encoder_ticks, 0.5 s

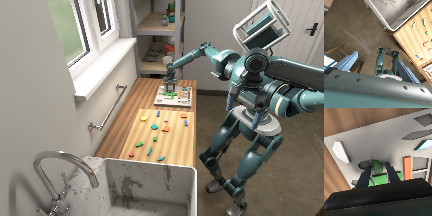R joints 91 110 -120 85 -88 61 100, 186 -656 40, -1 0 -100, -82 57 1, 43. L joints 149 48 -118 101 -50 101 -132, 381 239 451, 0 0 -100, 0 -100 0, 110. Torso joints 401. Base. Camera 867 614 887, -35 -74 -58, -90 44 -3
3078,3300,683,3020,1045,2743,3181,43,3741,2589,701,3203,1475,3195,545,110,401,0,0,2048

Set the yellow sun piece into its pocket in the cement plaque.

3087,3301,748,3071,1014,2815,3188,43,3739,2590,700,3205,1474,3193,546,110,402,0,0,2048
